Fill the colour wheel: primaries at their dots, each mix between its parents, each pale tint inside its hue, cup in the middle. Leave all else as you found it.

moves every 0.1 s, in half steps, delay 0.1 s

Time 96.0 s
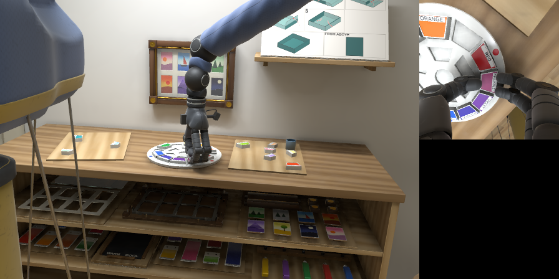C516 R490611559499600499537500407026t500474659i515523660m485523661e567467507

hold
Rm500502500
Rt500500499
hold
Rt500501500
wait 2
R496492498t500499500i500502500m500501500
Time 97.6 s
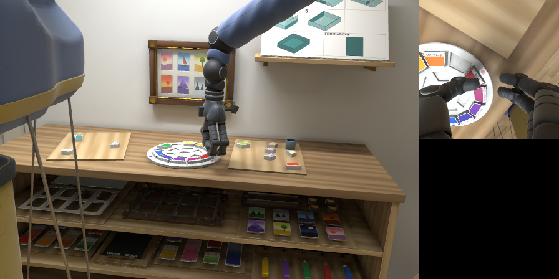C516 R511604558498600500527500404035t500470659i515528660m485528661e575462488

R644498490500522497500e523492411
R644498490500522497500
R644496493502522499500
R643498491502522499500
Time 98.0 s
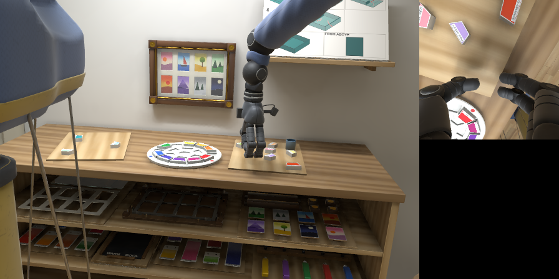C516 R542604556499600500511500401035t500470659i515528660m485528661e579461471

R637500491500520497500
R617504492500518497500
R593506493500514497500e502498490
R553510495500508497500
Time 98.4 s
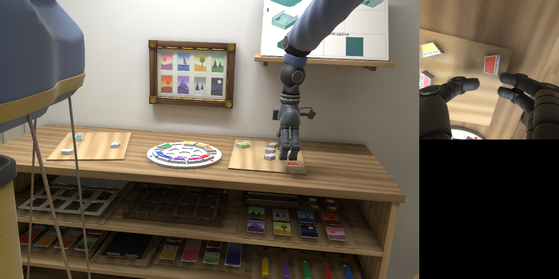C516 R567606554499600500498500400035t500470659i515528660m485528661e580462463

R523506499
R502504499
R497500500502500499500
R496500498
